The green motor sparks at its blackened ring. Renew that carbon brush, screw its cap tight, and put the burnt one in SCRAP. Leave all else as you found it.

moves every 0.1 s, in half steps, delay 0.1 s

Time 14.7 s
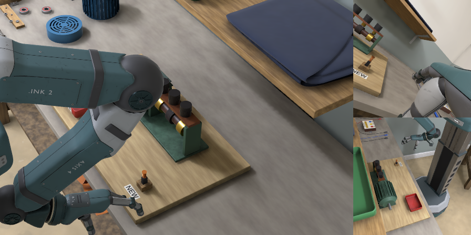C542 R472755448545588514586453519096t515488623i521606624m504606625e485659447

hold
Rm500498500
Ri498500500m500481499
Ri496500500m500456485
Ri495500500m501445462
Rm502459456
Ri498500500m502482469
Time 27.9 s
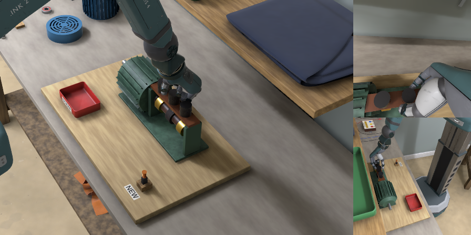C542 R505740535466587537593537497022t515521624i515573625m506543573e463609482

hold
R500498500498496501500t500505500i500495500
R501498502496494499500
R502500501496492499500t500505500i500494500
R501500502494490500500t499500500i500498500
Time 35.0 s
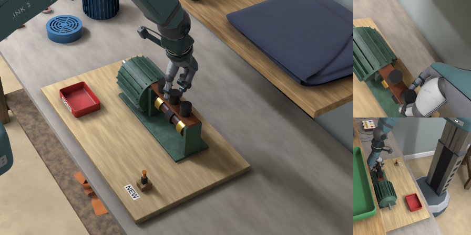C542 R505740536467593482574537555022t515520625i515571625m507544567e462614484

R503500489525588510500i500501500m499500506
R501500487529584509500
R499500488528566505500t500501500m500500502
R498502492523546502500m500500501
R499502496513524501500m500500501
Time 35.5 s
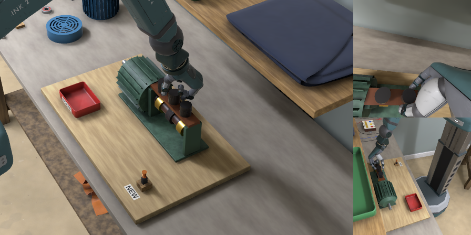C542 R505740535464588531593537502022t515521625i515573625m506544573e463609482

R501500498504508501500
hold
R500500500
Rt500506500i500496500
R500500500498496501500
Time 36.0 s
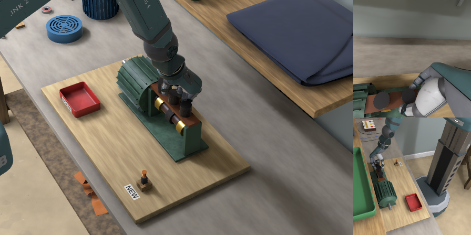C542 R505740535466587537593538496020t515522625i515572625m506543574e463609482

R500500500496494499500i500496500
R501500502496492499500t500501500i499500500
R501500502496490499500t501509498i501492499m500500499
R501500504489480499500t501518495i502484496m500500497
R502498506483464498500t502524492i503477493
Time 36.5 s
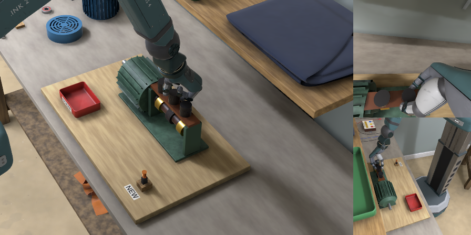C542 R505740535463589528593537504015t515526624i516569625m506543573e463610482

R503498510476442496500i503479493m500500497
R501498510473424492500t502524492i503478493m500500497
R499498511475416490500m500500497
R497498511477414490500m500500497
R494498510480414487500m500500497
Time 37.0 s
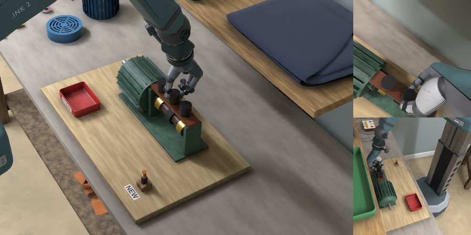C542 R506740536467593482575537555014t516527624i516568625m506543568e462614485

R492500508483414484500
R489500507487414481500t501524492m500500497
R489500505489416480500
R490500503491432482500
R494500502495452487500m500501498
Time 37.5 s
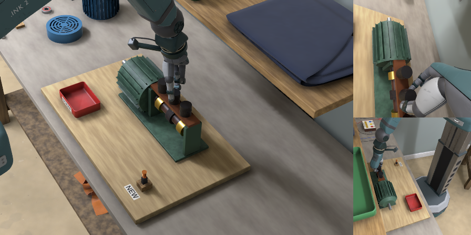C542 R505740536508592461524536590013t516527624i515567625m506544564e459614487

R496500501496474493500
hold
hold
R500500500499504502500t500518495i503484496
R502500499499508504500t500506499i501495499
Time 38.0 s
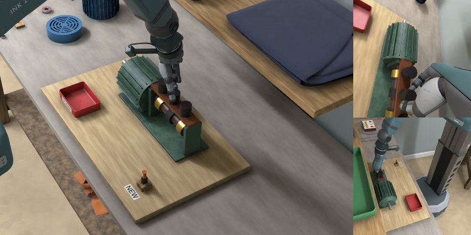C542 R505740536515591461515537592014t516527624i515567625m506545563e459613487

R504498501500522508500t500499500i500501500
R506500500504540514500t500497500i499503500
R508500498506562517500t501497500i500504500
R511498495509580520500
R511498493513588519500i500501500
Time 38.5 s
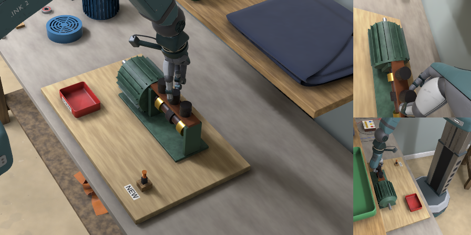C542 R505740536486593465549537579020t516522625i515571625m506545563e461615486

R509500494515588517500t500498499m500499504
R506500490519588516500t499498499m500498507
R505500488522588513500t499499500i500501501m500499509
R503500489525586510500i500501500
R501502487529582509500m500500502
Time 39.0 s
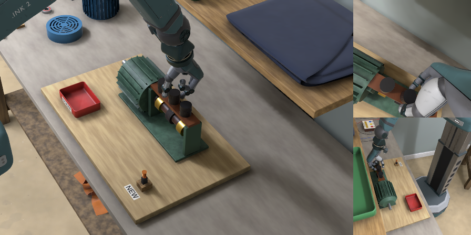C542 R505740536460591508589537525022t516521624i515572626m506543571e463612483

R499502490528568505500m500500502
R498500492523548502500
R498500494513524501500
R499500498m500501501
Rm500501501
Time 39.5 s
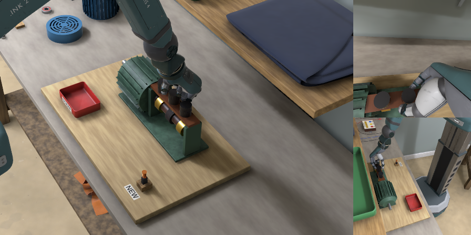C542 R505740535466587537593537497022t515521625i515573625m506543573e463609482

hold
Rt500506500i500496501
R500500500498498501500
R500500500498494501500i500495500
R501500502496492499500t499501499i500497499
R501500502494490500500t500509497i501489497m500500499
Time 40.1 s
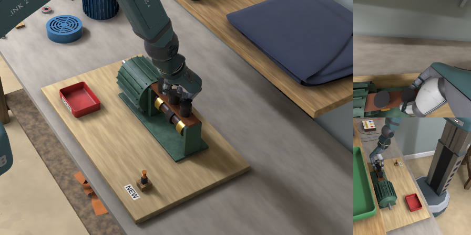C542 R505740535465587534593537499017t515525625i515570626m506544574e463609482

R501500504489480499500t501518495i503481495m500500497
R502498506483464498500t502524493i504476493
R501498510476442496500m500500497
R499498513473424492500m500500497
R497498511475416490500m500500497
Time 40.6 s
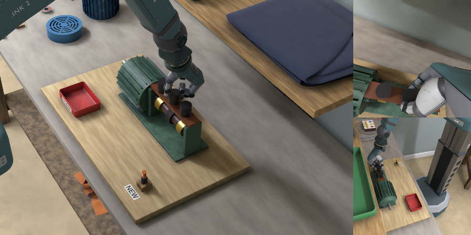C542 R506740536461592502587537532014t514526624i516567625m506544570e463613483

R495498512479416489500t504523493m500500497
R492498510480414487500
R490500509483412484500m500500497
R489500507487414481500
R489500505489418480500m500500497
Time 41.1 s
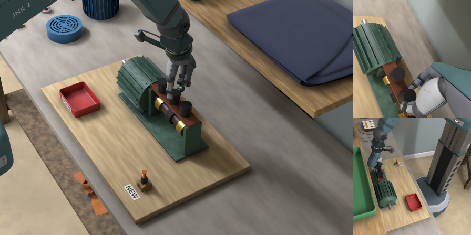C542 R505740536491593464544536582014t515526624i516567625m506544565e461615486

R488500503491432482500
R492500500494450485500
R494500500496474493500t503524492i502479493m500501499
R496500499498492499500
hold
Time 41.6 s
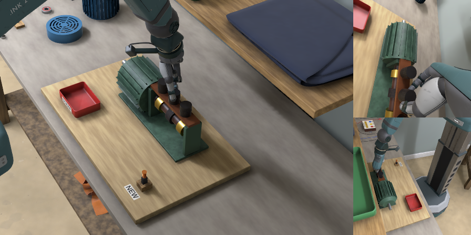C542 R505740537516591461514537592015t516526624i515567625m506544563e459613487

hold
R500500500499504502500t501512497i502489497
R500500500499510504500t500499500i500499500
R502498499500524508500t500498500i500502500
R506498498504540514500t501497500i500504500
R509500496506562517500t501497500i500504500
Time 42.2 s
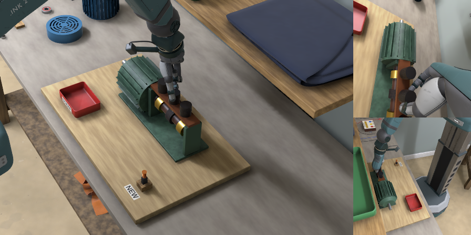C542 R505740537507591460524537590019t515523625i515568625m506545563e459614487

R511500495509580520500
R511500493513588519500t500499500i500502500m500499504
R509498494515588517500m500500506
R506498490518588514500t499500500m500500506
R505500488522588513500m500500506
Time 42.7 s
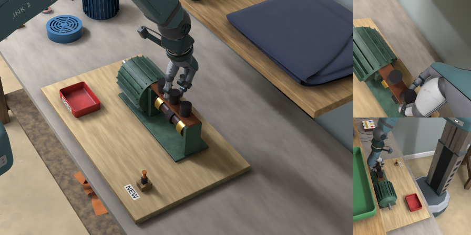C542 R505740536467593482575537555022t516521625i515572625m506544568e462614484

R503500489525586510500m500499505
R501502487529582509500
R499502490528566505500m500500502
R498502492523548502500
R498500494513524501500
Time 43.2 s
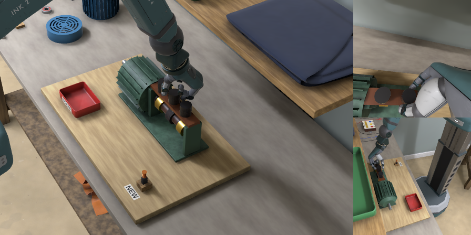C542 R505740535464588531593537502022t515520625i515573625m507543573e463609482

R499500498504508501500
hold
R500500500
Rt500506500i500495500
R500500500498496501500
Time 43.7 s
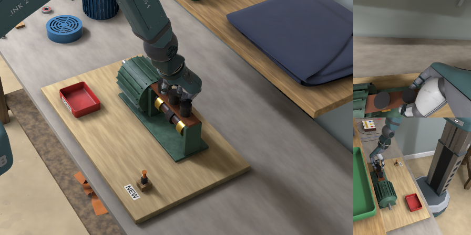C542 R505740535466587537593538496021t515522625i515572625m507543574e463609482

R500500500496494499500i500495500
R501500502496492499500t500501500i501498500
R501500502496490499500t501509498i502490498m500500499
R501498504489480499500t501518495i502482495m500500497
R502498506483464498500t502524492i503477492
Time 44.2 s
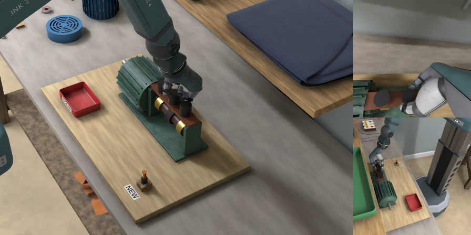C542 R506740535463589529593537504015t515526624i515568625m507543572e463610482

R501498510476442496500m500500497
R499498511473424492500t502524493i504477493m500500497
R497498511475416490500m500500497
R495498512477414490500i503478493m500500497
R492500510480414487500
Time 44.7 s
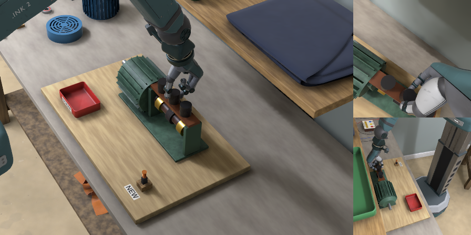C542 R506740536467593482575537555014t516526624i516567625m507544568e462614484

R490500509483414484500m500500497
R489500507487414481500
R489500505489416480500
R490500503491432482500m500501498
R492500500495452487500
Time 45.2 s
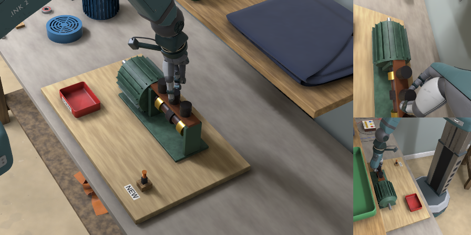C542 R505740536508592461524536590014t516526625i515567625m507544564e459614487

R496500499496474493500
R498500501
hold
hold
R500500500499504502500t500512497i502489497
R500500500499510504500t500501500i500500501
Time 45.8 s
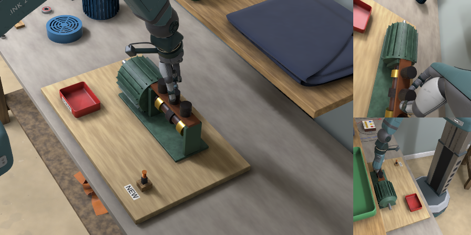C542 R505740536515591461515537592014t517526625i515567625m507545563e459613487

R502500499502524508500t500498500i500502500
R506500498504540514500t500497500i500504500
R510500497507562519500t501497499i500504499
R511500495509580520500
R511498493513588519500t500498500i500501500m500499503
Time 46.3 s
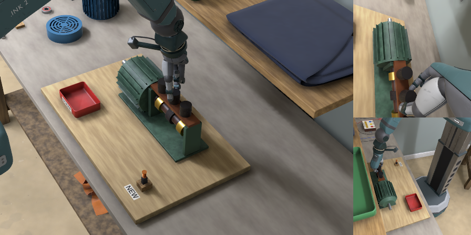C542 R505740537491593463544537582021t516522624i515571625m507545563e461615486

R509498494515590519500t499499500m500500506
R506500490519590516500i501500500m500500506
R505500488522590513500t499500500m499500506
R503500489527588509500i500501500m499499505
R499502488531584506500
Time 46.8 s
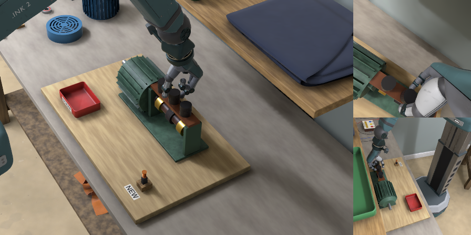C542 R506739536460592503588537530022t516521624i515572625m506544571e463612483

R499500488528568505500m500500502
R498500492523548502500
R499500496515524500500
Rm500500501
hold
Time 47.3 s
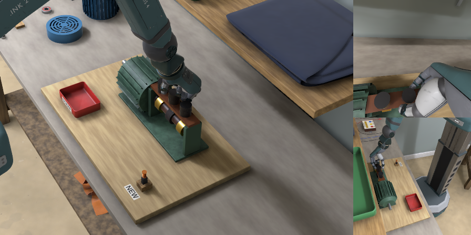C542 R505739535467586539593537495023t516521624i515573625m506543573e462609482

R502500499500500500500
Rt500505500i500496500
R500500500498498501500
R501500502496494501500t500505500i500496500
R501500502496492499500t499500500i500496500
R501500502494490500500i500496500
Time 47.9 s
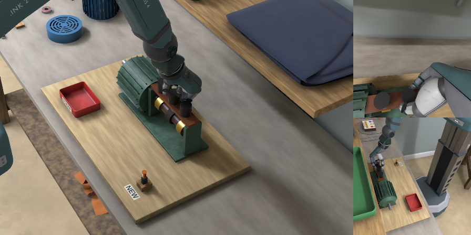C542 R506739535466587537593537497017t515524625i515570625m506543574e463609482

R501500504487478499500t500505499
R502500506481464499500t501515496i501488497m500500498
R500500508476444496500t502523494i503480494m500500497
R499498511473424492500t502524493i503479493m500500497
R497498513473414491500t502524493i504478493m500500497
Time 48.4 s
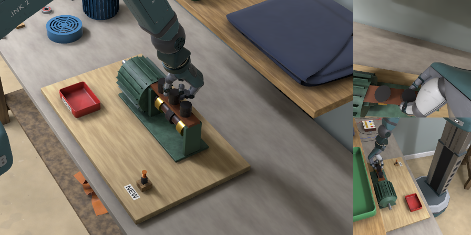C542 R506740536460591509590537524014t515526624i515568625m506543572e463612483

R495500512476412488500m500500497
R492500510482412486500m500500497
R490500509483412484500m500500497
R489500507485412481500
R489500505489416480500t504523493m500500497
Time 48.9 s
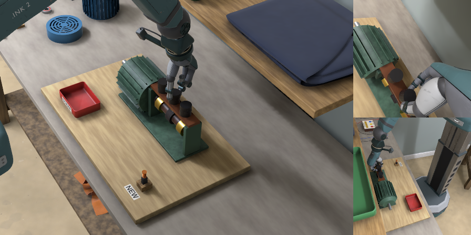C542 R505739536485593466550537578014t514526624i517567625m506543567e460614486

R490502503491432482500
R492502500494450485500
R494500500496474493500i502479493m500501498
R498500499498492499500
hold
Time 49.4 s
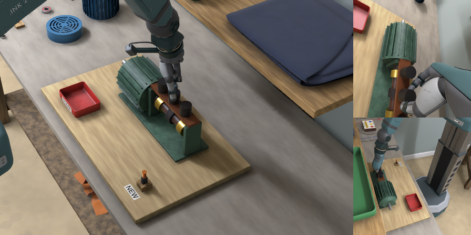C542 R505739536515591461515537592014t515526624i516567625m506544564e459613487

hold
R500500500501504502500t502513497i501489497
R500500500501508504500t501500500i501500500
R502500499500524508500t500498500i500502500
R506500498504542514500t500497500i500504500
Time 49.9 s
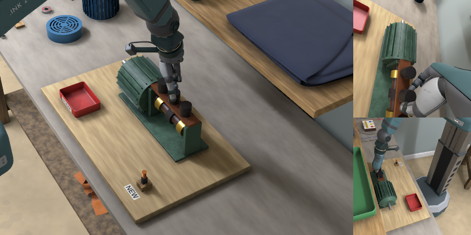C542 R505739537510591460520537591018t514523625i516568625m506544563e459613487

R510500497507564519500t501497500i500504500
R511498495509580520500
R511500493513588519500i500501500m500499504
R508500492517590516500m500500506
R506500490519590516500m500500506
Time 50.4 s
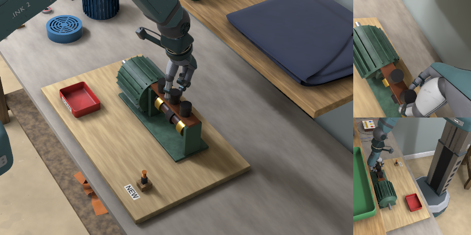C542 R505740536470593479571537560022t515521625i515572625m506543567e462614485

R506498490522588513500m500500506
R503500489527588509500m500500505
R501502487531584508500
R499500488528568505500m500500502
R497502490523548502500
